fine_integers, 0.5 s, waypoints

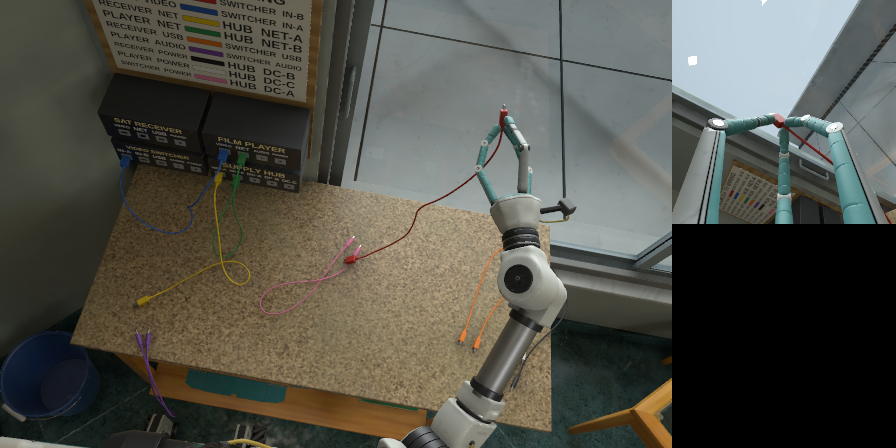R 668 -609 598, 99 14 7, 6 4 -100, 13, tips 0 -22 200, 8 3 200, -7 5 200. Base. Camera 22 -302 1419, 45 -3 -89, 11 -99 8
66813,-60853,59750,-11958,10788,-11071,1303,0,-2194,19962,753,296,19962,-736,467,19981,0,0,0

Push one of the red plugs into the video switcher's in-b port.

64629,-52173,63434,-12860,9777,-9812,916,0,-2197,19959,-504,137,19563,523,259,19570,1,-43,1
